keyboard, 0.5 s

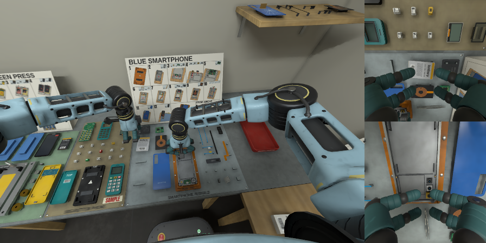R -9 577 302, 0 100 -1, -99 0 -11, 13, tips 19 -14 109, 19 15 109, -19 14 109, -19 -14 109. L -215 525 356, 0 100 0, -11 0 99, 31, tips 19 23 109, 19 -24 109, -19 -24 109, -19 24 109. Base. Head -8 50. Camera 600, 0 77 64, 100 0 0

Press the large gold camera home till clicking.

R> d1 f9 w7 x1 L> x1
